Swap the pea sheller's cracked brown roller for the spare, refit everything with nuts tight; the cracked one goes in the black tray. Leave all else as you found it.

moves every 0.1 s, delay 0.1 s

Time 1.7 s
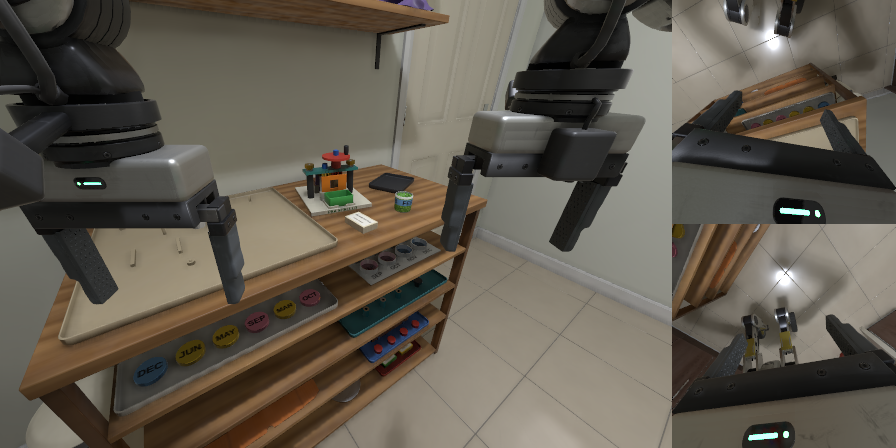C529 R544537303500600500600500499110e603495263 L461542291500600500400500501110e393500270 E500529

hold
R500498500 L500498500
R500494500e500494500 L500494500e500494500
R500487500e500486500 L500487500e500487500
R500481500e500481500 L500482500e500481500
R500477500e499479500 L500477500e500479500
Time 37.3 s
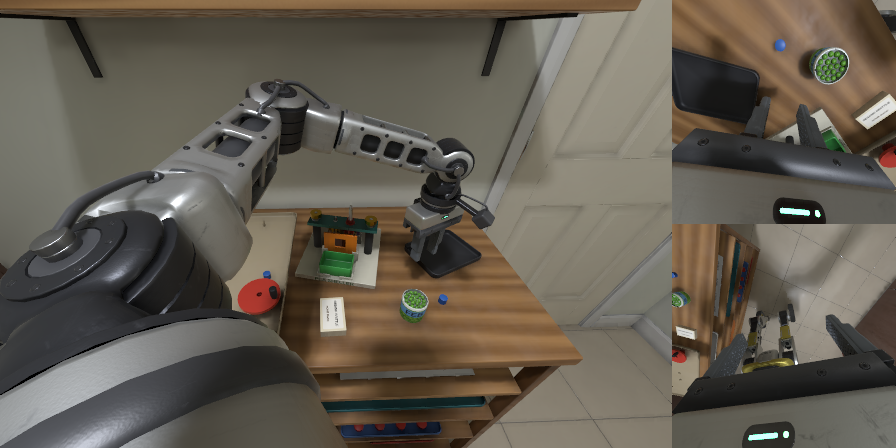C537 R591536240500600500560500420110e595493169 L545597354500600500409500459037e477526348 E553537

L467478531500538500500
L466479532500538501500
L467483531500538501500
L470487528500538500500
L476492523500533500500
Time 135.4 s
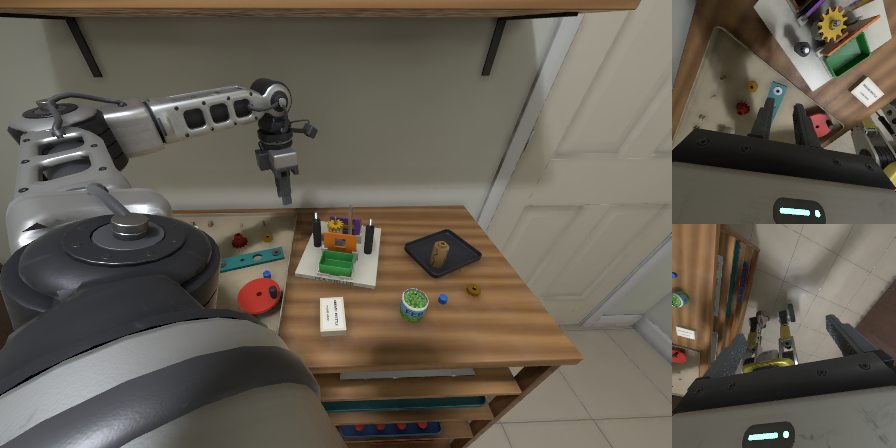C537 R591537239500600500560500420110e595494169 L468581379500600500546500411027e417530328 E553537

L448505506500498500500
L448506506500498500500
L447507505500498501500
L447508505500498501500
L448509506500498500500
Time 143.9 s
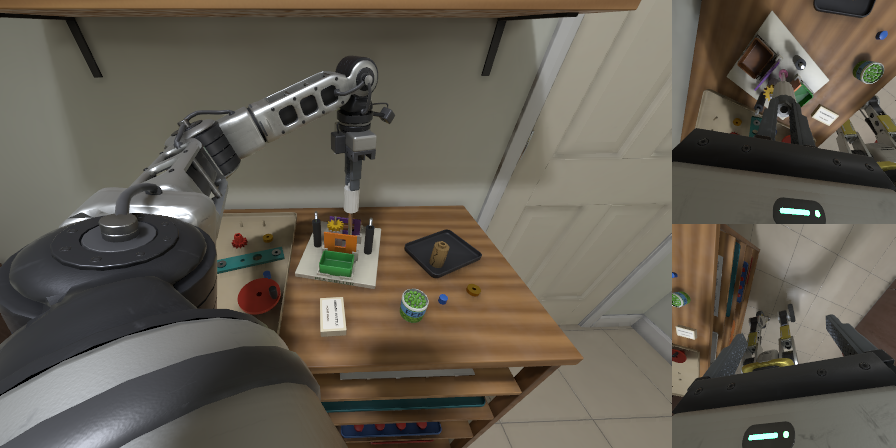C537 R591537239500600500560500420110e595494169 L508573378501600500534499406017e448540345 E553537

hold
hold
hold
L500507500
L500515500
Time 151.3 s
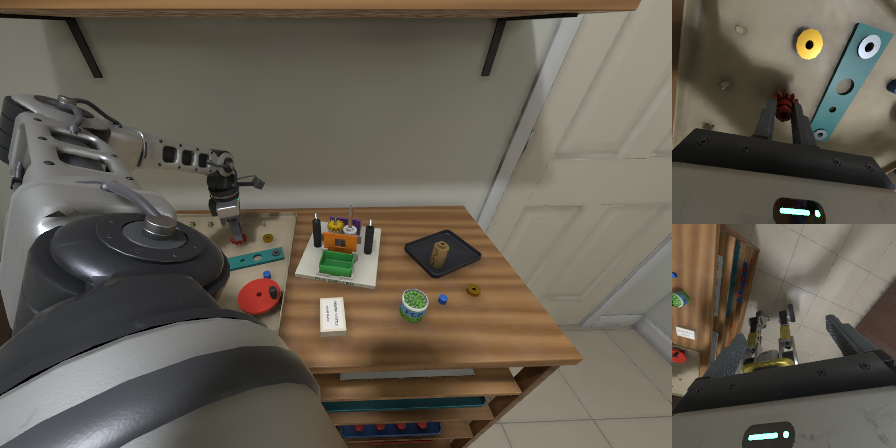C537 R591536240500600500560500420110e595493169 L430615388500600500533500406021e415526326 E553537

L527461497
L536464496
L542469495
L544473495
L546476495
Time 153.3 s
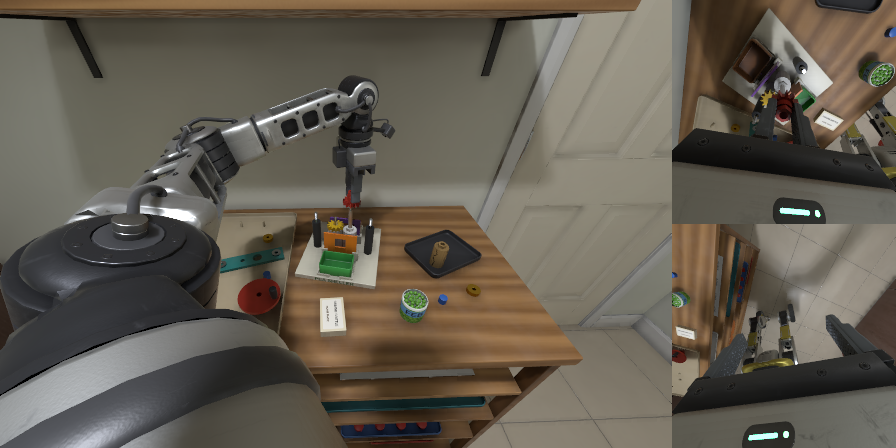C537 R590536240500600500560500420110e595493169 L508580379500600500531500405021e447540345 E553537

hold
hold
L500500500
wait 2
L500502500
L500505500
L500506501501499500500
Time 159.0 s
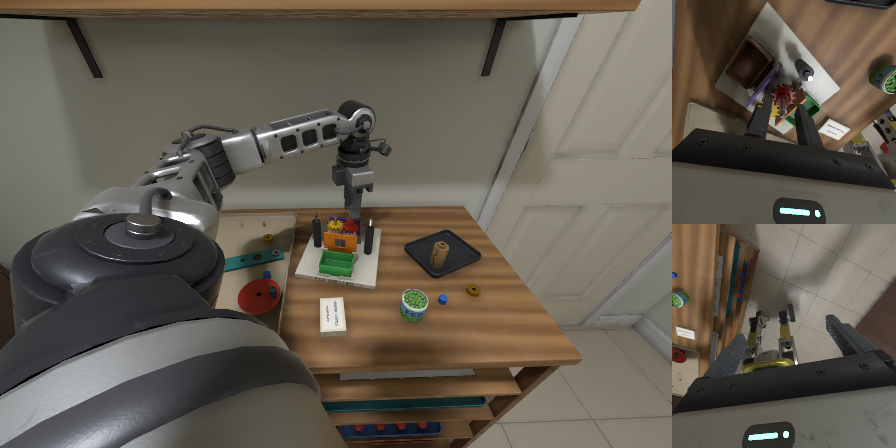C537 R591536240500600500560500420110e595493169 L508588379500600500532500405032e445543345 E553537

L485485498
L472496497
L458505495
L449509494500500500522
L446512493
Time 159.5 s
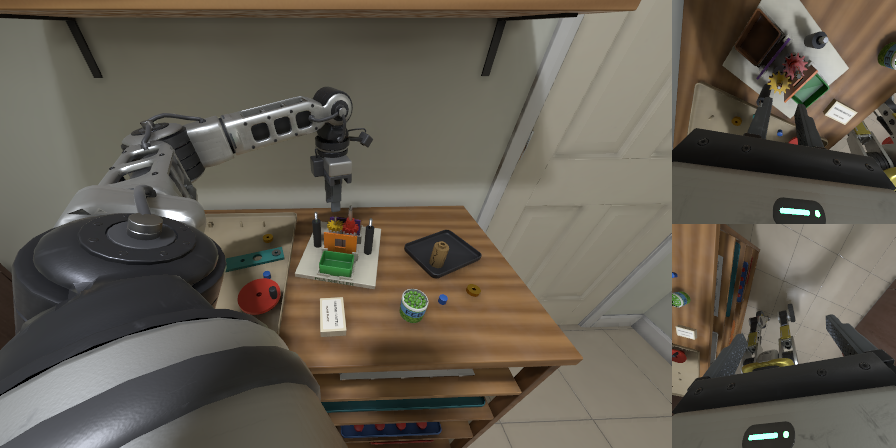C537 R591536240500600500560500420110e595493169 L494584377500600500532500405032e435538341 E553537

L447515493
L448517494
L448519494500501500500
L449521494e478480474
L450523494e482487477
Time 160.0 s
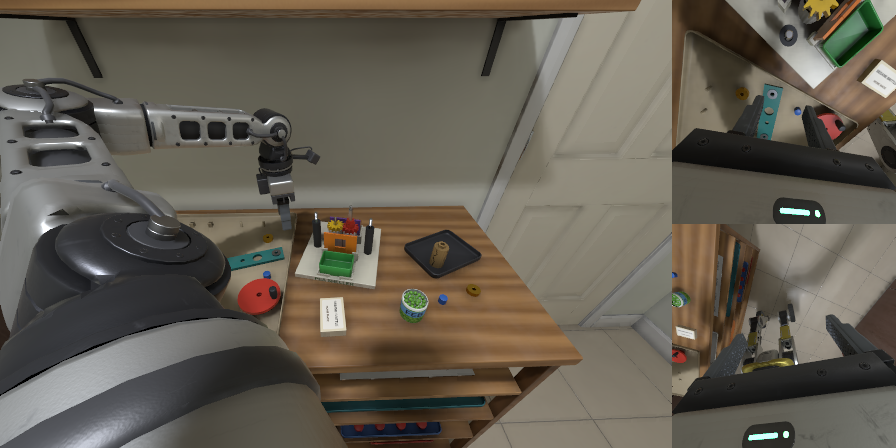C537 R591536240500600500560500420110e595493169 L468592374500600500531500405054e416523326 E553537

L452526495
L457531495
L468535496
L480534498
L490526499
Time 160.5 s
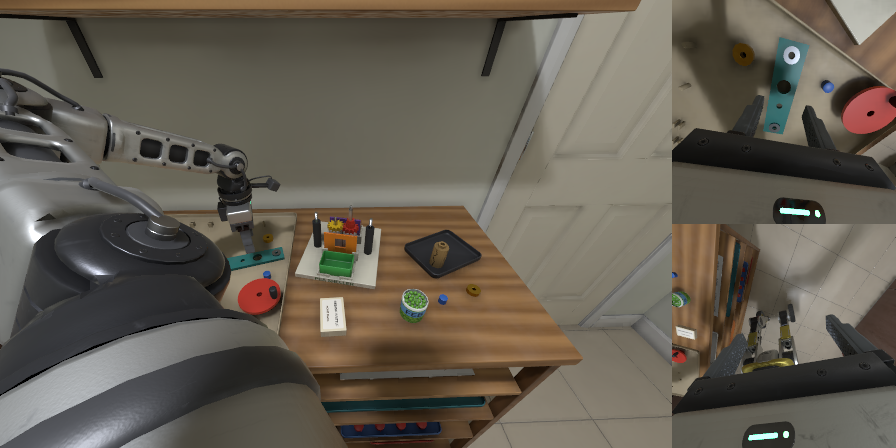C537 R591536240500600500560500420110e595493169 L443610371500600500531500405054e410518318 E553537

L498517499
L500510500
L501506500
L500503500
hold
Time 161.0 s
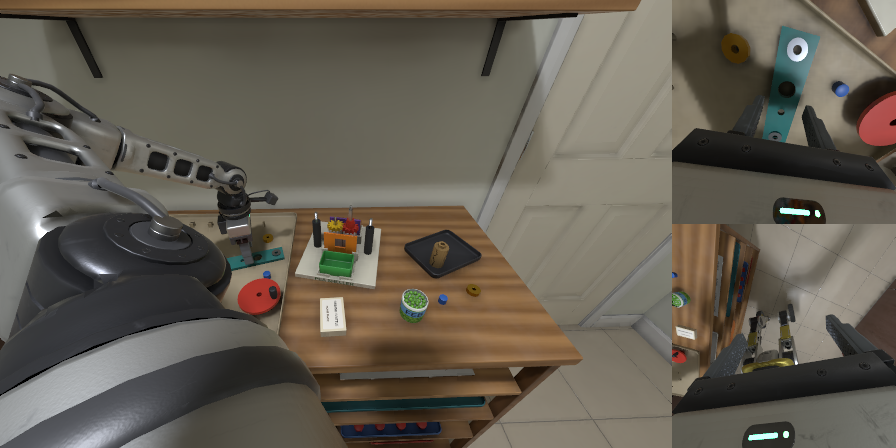C537 R591536240500600500560500420110e595493169 L442617371500600500531500405054e411520320 E553537

hold
L500506500
L500512500
L500513500
L500510500
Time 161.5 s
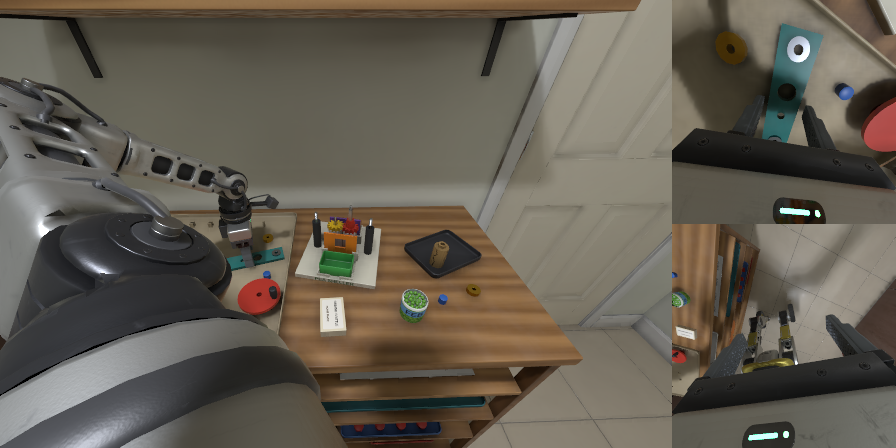C537 R591536240500600500560500420110e595493169 L442620371500600500531500405054e412521321 E553537

L500506500
L500503500
hold
hold
L500500500500499500460
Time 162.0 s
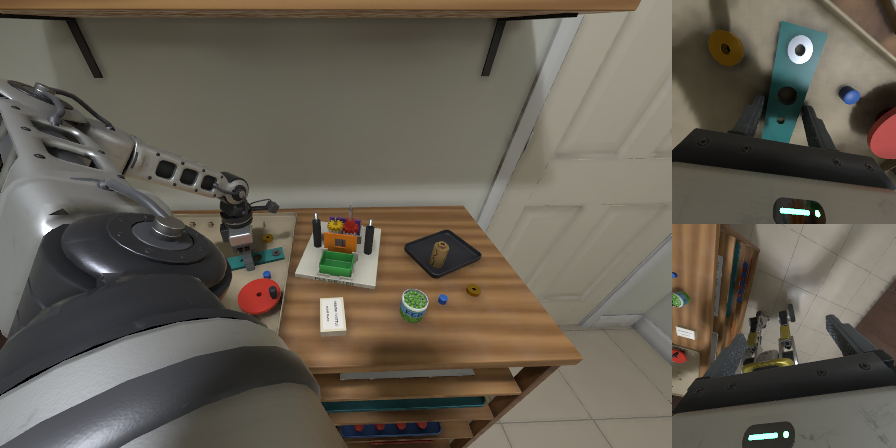C537 R591536240500600500560500420110e595493169 L442623371500600500531500405054e413522323 E553537

L500500500500499500460
L501500500500500500460
L501500500500500500490
L501500500500500500490
L500500500500500500490
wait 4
L500498501
L500495500
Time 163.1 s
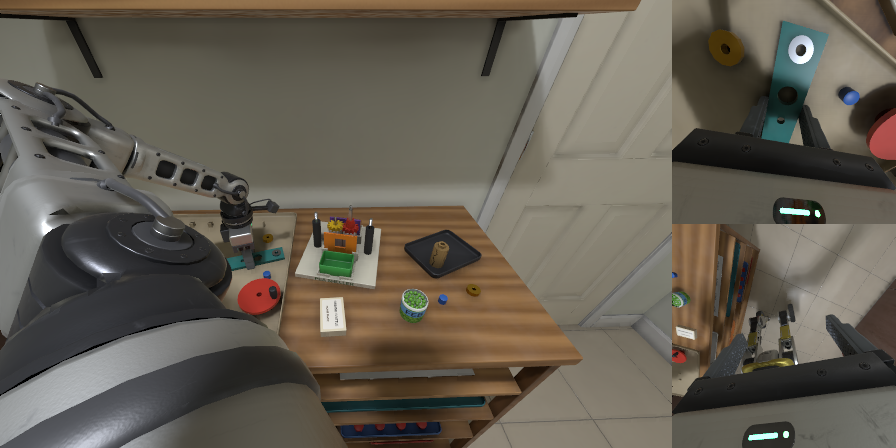C537 R591536240500600500560500420110e595493169 L442623371500600500532500405043e413522323 E553537

L500488500
L500481500
L501472500500502500500e492495489
L503467501500503500500
L507465501500505500500
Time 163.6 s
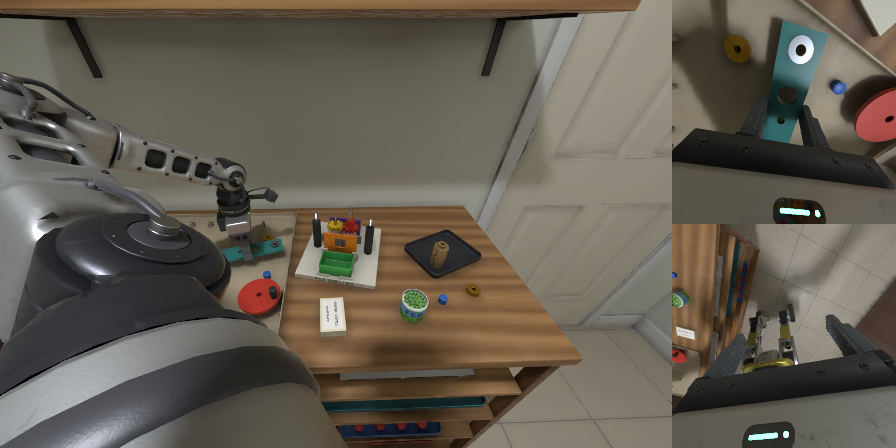C537 R591536240500600500560500420110e595493169 L442613371500600500530500405043e410520319 E553537

L510466501499506500500
L515467502499507500500
L518469503500507500500
L522472503500507500500
L525474503500506500500
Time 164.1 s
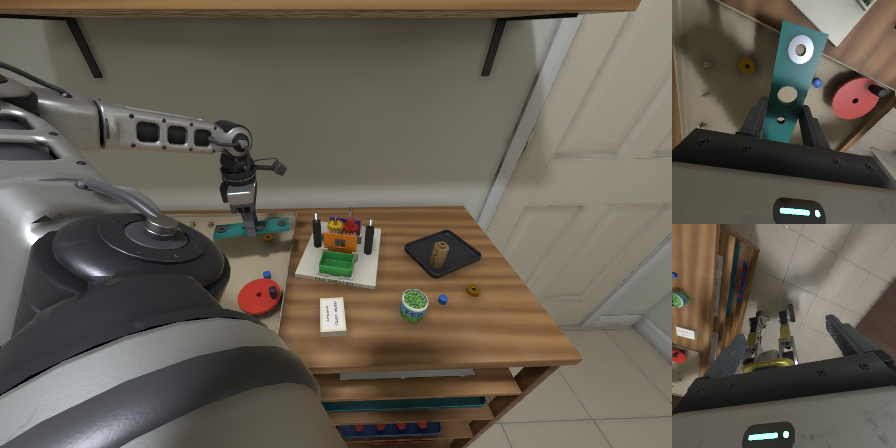C537 R591536240500600500560500420110e595493169 L449595372500600500518500402043e409517317 E553537

L527477504500506500500
L529479504500507500500
L531482505500507500500
L532484505500507499500
L533486505500507499500
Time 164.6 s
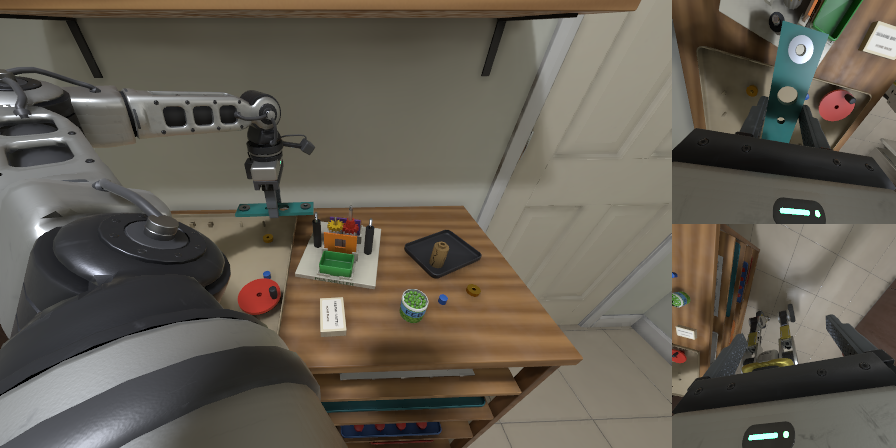C537 R591536240500600500560500420110e595493169 L465583374500600500506500400043e413521323 E553537

L534488505500507500500
L535491505500506500500
L535493505500506500500
L535494505500507500500
L535495505501507500500
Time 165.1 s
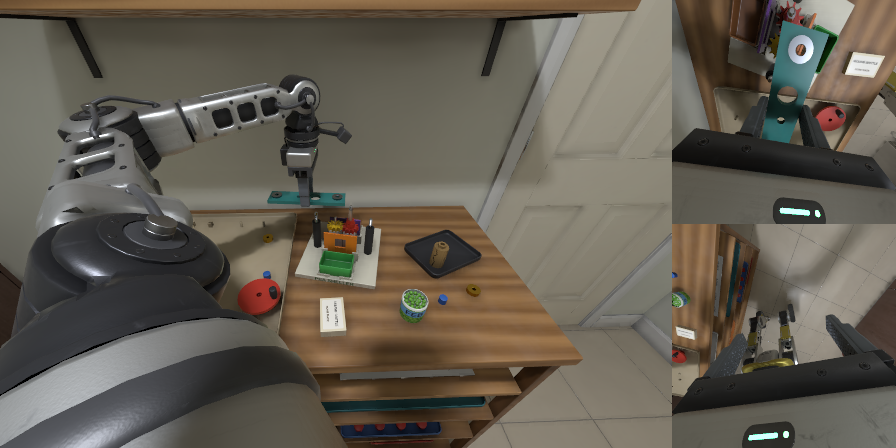C537 R591536240500600500560500420110e595493169 L484578377500600499493499400043e424531334 E553537

L536498505501507500500
L535501505500507500500
L528504504500505500500e524509510
L520507503500503500500
L511514501500502499500
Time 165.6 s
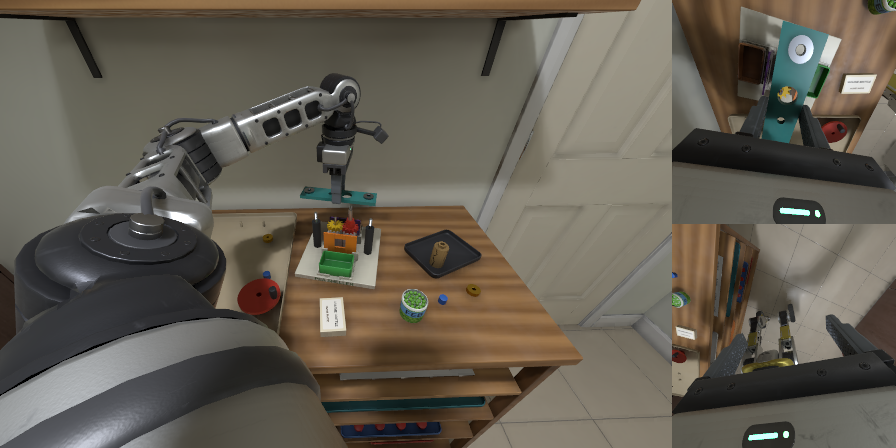C537 R591536240500600500560500420110e595493169 L500578380500600500482500402043e440540343 E553537

L504522500
L500523500
L499519500
L500512499
L500507499
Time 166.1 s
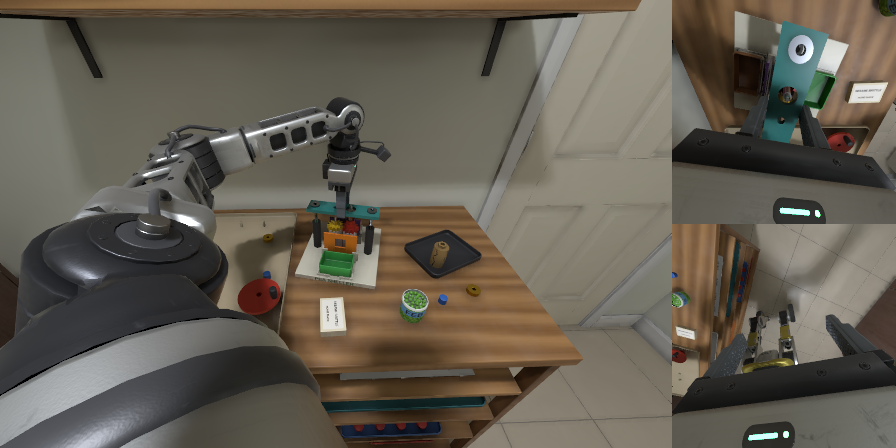C537 R591536240500600500560500420110e595493169 L503589380500600500480500402043e442542343 E553537

L500503500
hold
L500500500
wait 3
L500500500
L500502501
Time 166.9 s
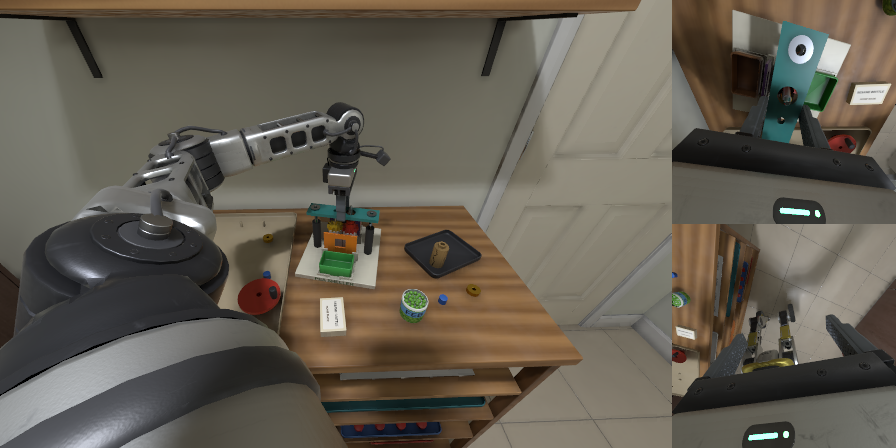C537 R591536240500600500560500420110e595493169 L503591380500600500480500402043e441543343 E553537

L499505501
L499506500
L500505500
L501504500
L500505500
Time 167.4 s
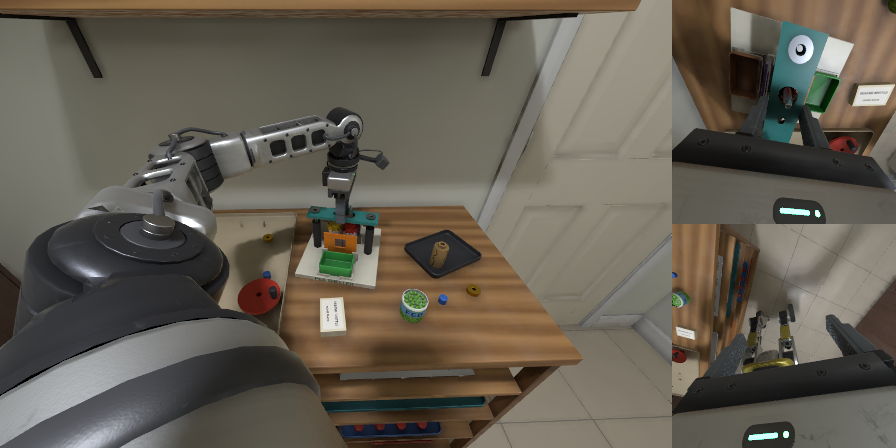C537 R591536240500600500560500420110e595493169 L503593380500600500480500402043e441543343 E553537

L500505500
L500505500
L500505500
L500505500
L500505500
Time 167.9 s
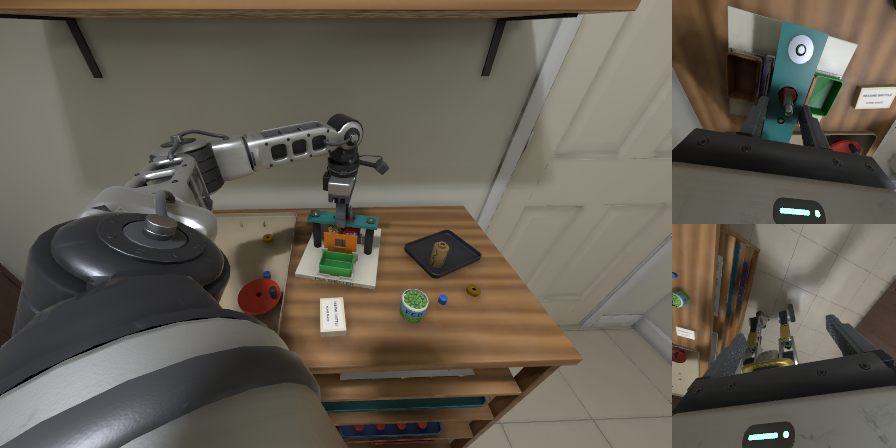C537 R591536240500600500560500420110e595493169 L503596380500600500480500402043e441544343 E553537

L500505500
L500504500
L500504500
hold
hold
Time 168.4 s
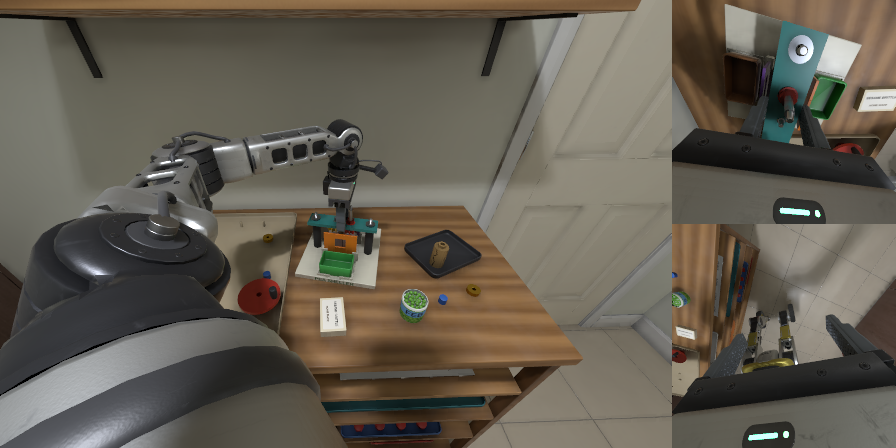C537 R591536240500600500560500420110e595493169 L503599380500600500480500402043e441544343 E553537

L500501499500500500500
hold
hold
L500502500500500500510
hold
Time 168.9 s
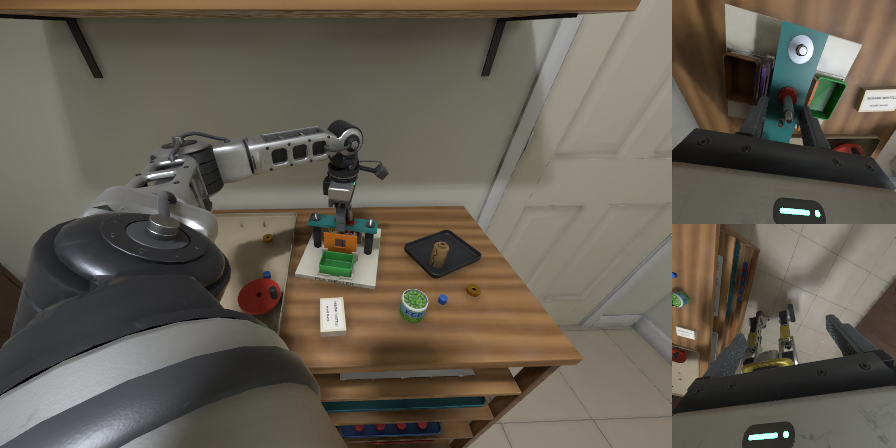C537 R591536240500600500560500420110e595493169 L503599380500600500480500402043e441544343 E553537

hold
hold
L500498500
L500493500
L500487500
L500479500
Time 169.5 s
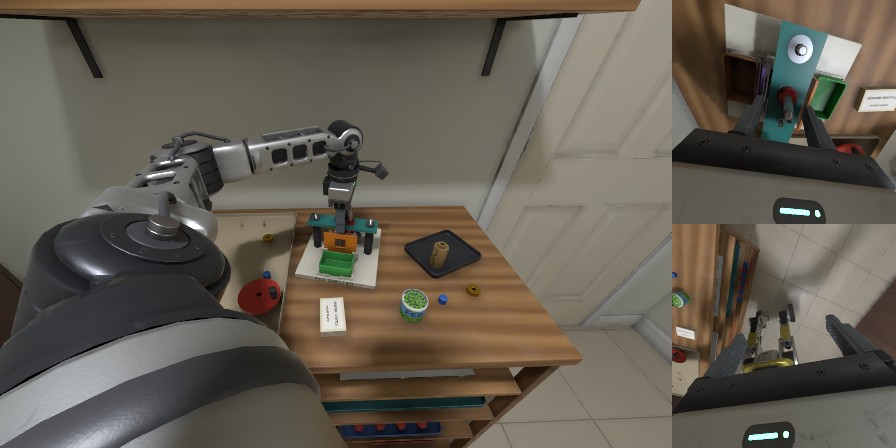C537 R591536240500600500560500420110e595493169 L503598380500600500480500402053e441544343 E553537

L500473500
L500471500
L501472499
L509481496499497500500
L519492492499494500500
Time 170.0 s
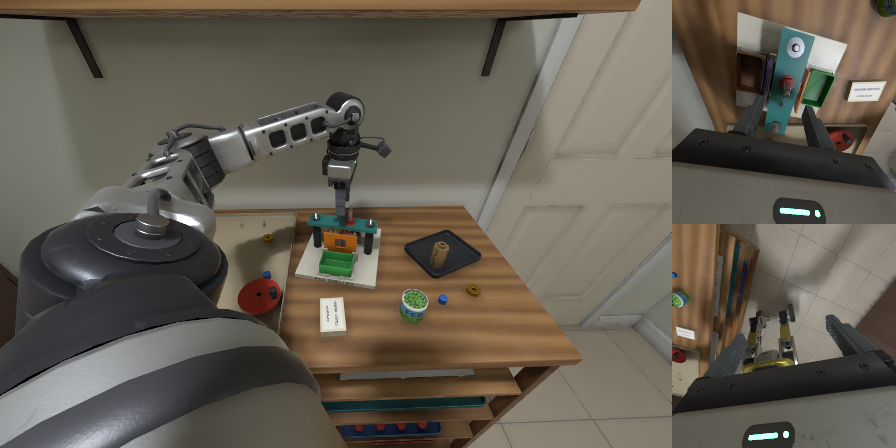C537 R591536240500600500560500420110e595493169 L503584380500600500481501402053e442542343 E553537

L532501486500491501500
L541506481500488501484
L546509479500486500500
L546510480500486500500
L545511480500486500500
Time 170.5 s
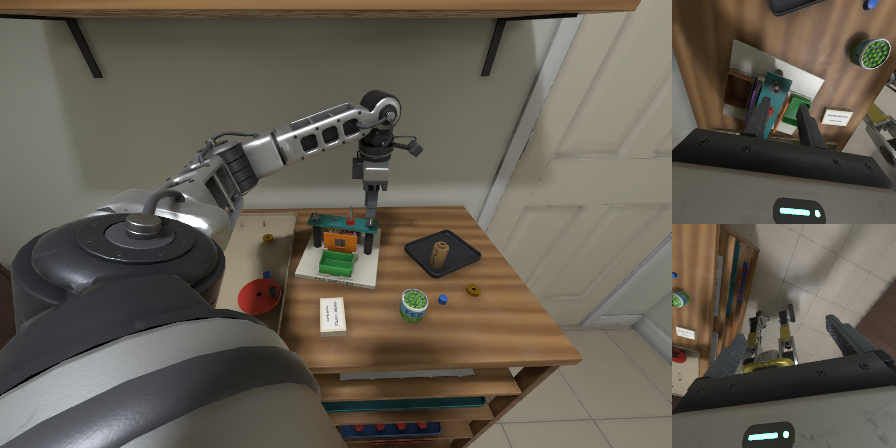C537 R591536240500600500560500420110e595493169 L518584373500600500496500400037e456547346 E553537

L545512480500486500500
L545513479500486499500
L545514480501486499500
L545515480501486500500
L544516480500486500500
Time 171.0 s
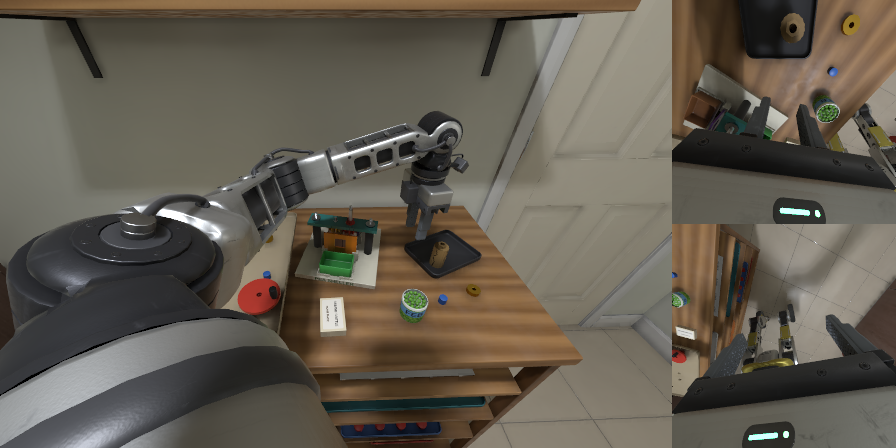C537 R590536240500600500560500420110e595493169 L546591361500600500526500403037e477553346 E553537

L543518480500487500500
L543520481500487499500
L542523482500486499500
L539526483500486500500
L531529486501490500500
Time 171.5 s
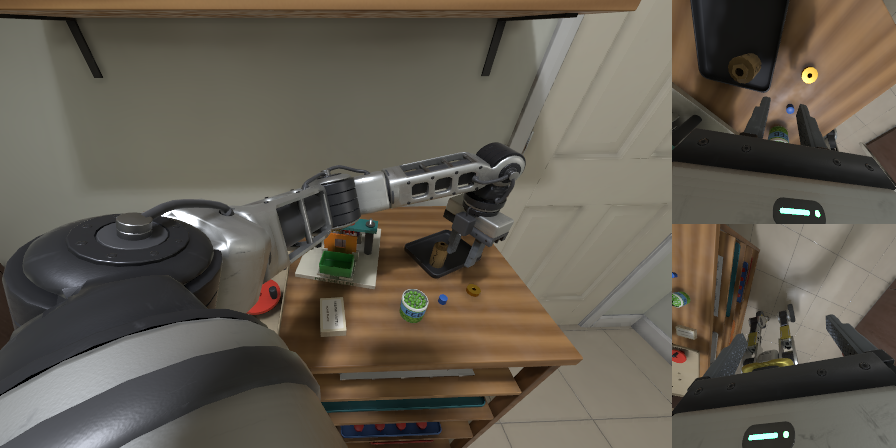C537 R591536240500600500560500420110e595493169 L570602351500600499550500413037e499556338 E553537

L521531490501493499500
L510527495500496499500
L503520499
L500513500
L500507500
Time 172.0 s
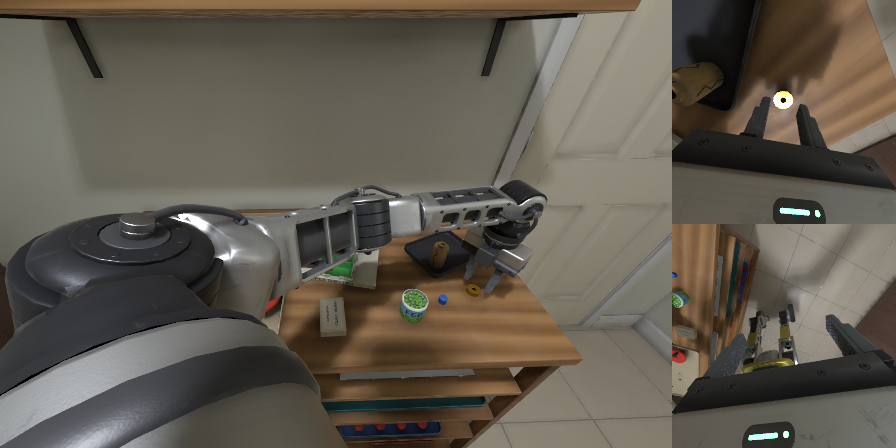C537 R591536240500600500560500420110e595493169 L580616346500600500560500420037e509560330 E553537

L500503501
hold
hold
hold
L500505500
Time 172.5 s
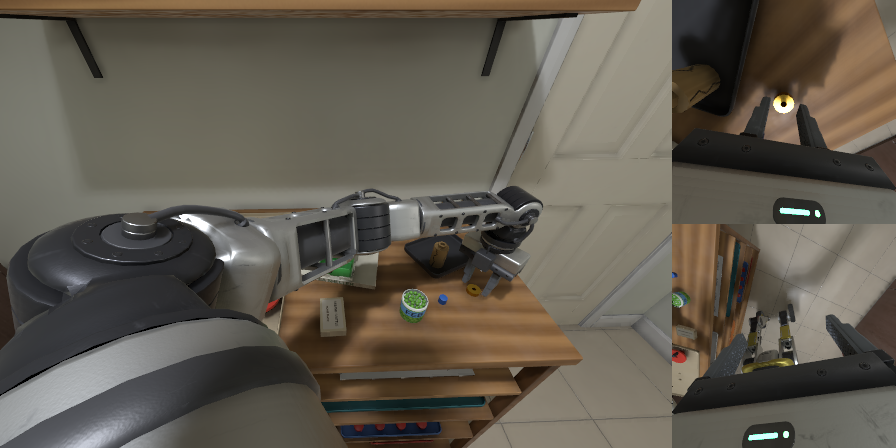C537 R591536240500600500560500420110e595493169 L579618346500600500560500420037e509561330 E553537

L500510501
L500511500
L500508500
L500505500
hold
